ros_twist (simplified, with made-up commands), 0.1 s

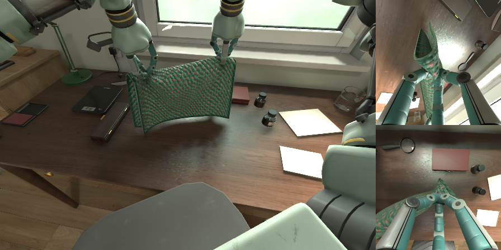R 559 -356 1020, 27 -17 -95, -85 -50 -15, 1, tips 0 -8 146, 2 1 147, -12 9 146. L 569 -88 1018, 26 -17 -95, 86 49 14, 3, tips 0 6 146, 9 -8 146, -8 -6 147. Base. Head -23 46. Camera 100 -33 1251, 64 -27 -72, -39 -92 0

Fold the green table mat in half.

right_twist: {linear: {x: -0.018, y: 0.010, z: 0.018}, angular: {x: 0.04, y: -0.63, z: -0.75}}
right_gripper: {position: 0.038}
right_thumb: {thumb_x: 0.000, thumb_y: 0.000, thumb_z: 0.000}
right_index: {index_x: 0.000, index_y: 0.000, index_z: 0.000}
right_middle: {middle_x: 0.000, middle_y: 0.000, middle_z: 0.000}
left_twist: {linear: {x: 0.202, y: -0.041, z: 0.017}, angular: {x: -0.02, y: -0.68, z: -0.75}}
left_gripper: {position: 0.035}
left_thumb: {thumb_x: 0.000, thumb_y: 0.000, thumb_z: 0.000}
left_index: {index_x: 0.000, index_y: 0.000, index_z: 0.000}
left_middle: {middle_x: 0.000, middle_y: 0.000, middle_z: 0.000}
cmd_vel: {linear: {x: 0.000, y: 0.000}, angular: {z: 0.00}}
head: {pan: 0.00, tilt: 0.00}
